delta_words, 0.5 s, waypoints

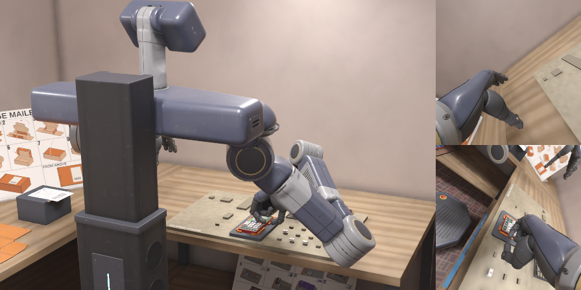R 129 712 1680, 6 100 -1, -85 6 53, 5, tips 17 33 107, 18 61 108, 6 44 74, -10 40 66, -21 39 59. L -175 598 1945, 11 97 23, -43 26 -86, 96, tips 15 12 123, 21 -106 124, 4 -106 125, -13 -107 122, -28 -104 102. Base. Camera 760, 0 28 96, 100 2 0

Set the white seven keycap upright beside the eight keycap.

R right 91 down 6 near 50 tipaway 3 ccw 2 tipleft 7 close 1t500500500i500500500m500500500r500500499l500500500 L away 1 tipaway 0 B500500500
